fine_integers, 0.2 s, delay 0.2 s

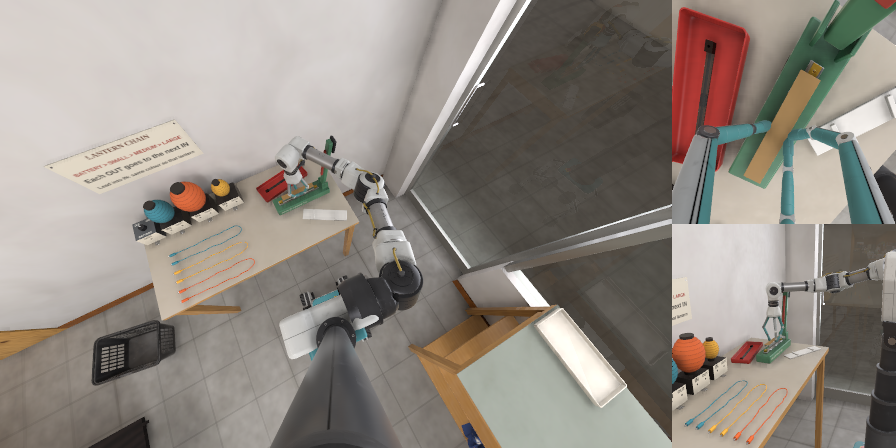R 640 -59 86, -1 0 -100, -100 -9 1, 18, tips 0 -27 199, 5 9 194, -3 9 194. Base. Camera 31 -27 1131, 33 -13 -93, -38 -93 0
64033,-5944,8595,23197,-21143,-100,1775,0,-2663,19890,485,866,19449,-274,886,19388,0,0,0

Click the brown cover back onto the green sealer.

63701,-5743,7635,22994,-21386,-85,3562,0,1601,18301,-1716,-2232,17649,1625,-2312,17688,-2,4,0
